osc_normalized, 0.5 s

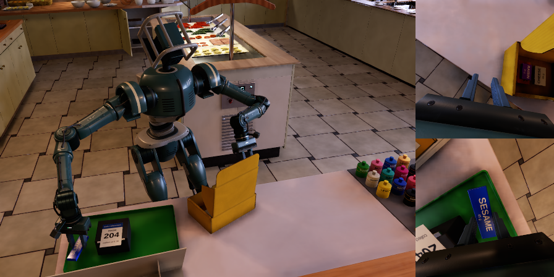R 376 -637 815, -1 -1 -100, -67 -74 1, 35. L 465 147 880, 50 -8 -86, -4 -100 7, 30. Base. Camera 1406 -795 1790, -69 52 -50, 61 79 -2

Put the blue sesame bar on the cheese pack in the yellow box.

[0.018, 0.069, 0.342, 0.000, 0.000, 0.029, 0.41, 0.000, 0.000, 0.000, 0.000, 0.000, 0.000, 0.46, 0.000, 0.000, 0.000]
